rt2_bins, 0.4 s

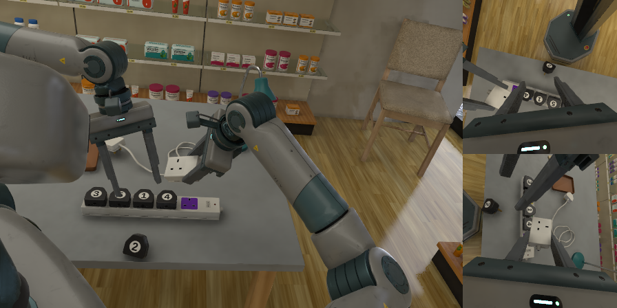R 514 287 160, 1 56 -83, 70 59 40, 54. L 384 314 160, 4 -32 -95, -94 32 -14, 76. Camera 57 -197 691, 63 51 -59, 69 -71 13

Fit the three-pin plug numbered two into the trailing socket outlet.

0 133 124 129 127 121 134 167 122 116 113 136 137 69 103
